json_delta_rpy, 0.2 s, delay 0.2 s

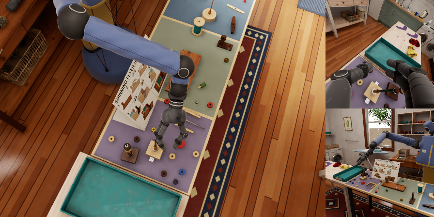R 1035 -567 278, 39 -67 -64, -67 -68 30, 33, tips 0 -29 176, 15 27 178, -15 26 178. Base. Camera 1157 -827 1430, -20 30 -93, 78 63 3

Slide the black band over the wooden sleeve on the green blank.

{"arm": {"position": {"x": 18.8, "y": -11.5, "z": -39.6}, "rotation": {"roll": 0.1, "pitch": -0.2, "yaw": 0.0}}}
